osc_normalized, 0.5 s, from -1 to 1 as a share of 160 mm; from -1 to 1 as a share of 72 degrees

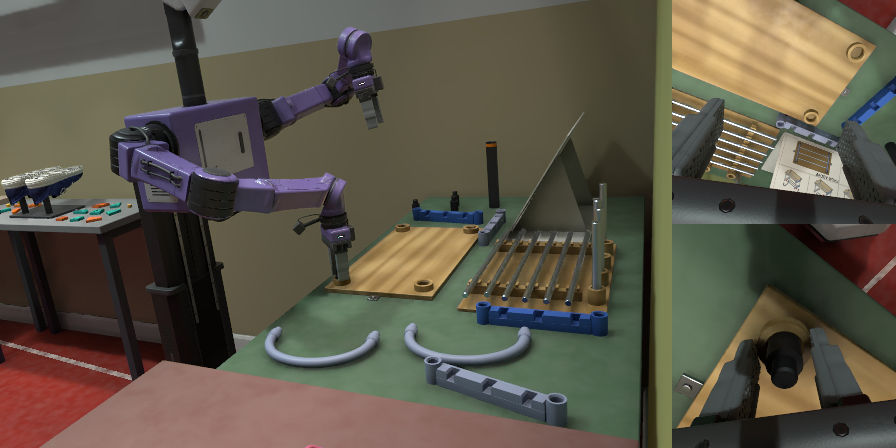R 417 18 29, 0 0 -100, -75 66 0, 43. L 424 282 366, 15 5 -99, -31 95 0, 94. Base. Camera 1162 -1149 543, -52 81 -27, 86 50 -12

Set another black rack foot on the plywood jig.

[0.006, -0.041, 0.301, 0.011, -0.010, -0.006, 0.08, -0.065, 0.292, -0.210, -0.006, 0.034, 0.001, -0.12, 0.000, 0.000, 0.000]
